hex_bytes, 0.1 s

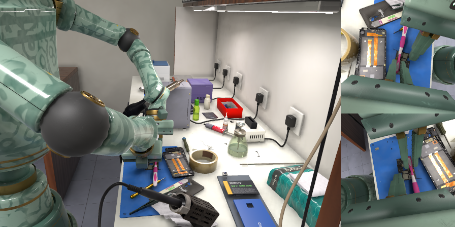R -74 455 710, -2 82 57, 100 -1 5, 0. L -38 449 747, 1 88 -48, -100 -1 -4, 11. Base. Camera 1234, 1 37 93, 100 -2 0

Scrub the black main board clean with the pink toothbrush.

800800800800800800FFF87B80383E800800800FFF800800800
